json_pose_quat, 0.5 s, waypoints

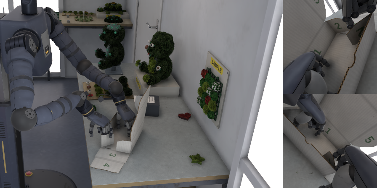R 409 -213 61, 0 0 -100, 100 0 0, 50, tips 15 3 125, 14 92 125, 6 44 75, -10 40 66, -22 39 59. L 514 -93 16, 1 0 -100, -65 76 -1, 49, tips 15 -2 124, 14 -89 125, 6 -44 72, -10 -40 65, -21 -40 58. Base. Camera 544 -1702 1038, 2 89 -45, 100 1 7
{"right": {"position": [0.409, -0.213, 0.061], "rotation": [0.001, 0.707, 0.707, 0.001], "gripper": 0.050, "thumb": [0.015, 0.003, 0.125], "index": [0.014, 0.092, 0.125], "middle": [0.006, 0.044, 0.075], "ring": [-0.010, 0.040, 0.066], "little": [-0.022, 0.039, 0.059]}, "left": {"position": [0.514, -0.093, 0.016], "rotation": [0.002, -0.344, 0.939, -0.003], "gripper": 0.049, "thumb": [0.015, -0.002, 0.124], "index": [0.014, -0.089, 0.125], "middle": [0.006, -0.044, 0.072], "ring": [-0.010, -0.040, 0.065], "little": [-0.021, -0.040, 0.058]}, "base": [0.000, 0.000, 0.000]}

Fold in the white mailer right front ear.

{"right": {"position": [0.406, -0.211, 0.061], "index": [0.015, 0.092, 0.125], "little": [-0.021, 0.039, 0.059]}, "left": {"position": [0.511, -0.088, -0.004], "rotation": [-0.003, -0.344, 0.939, 0.009], "gripper": 0.047, "thumb": [0.015, -0.004, 0.124], "index": [0.015, -0.089, 0.126], "ring": [-0.010, -0.040, 0.064]}}
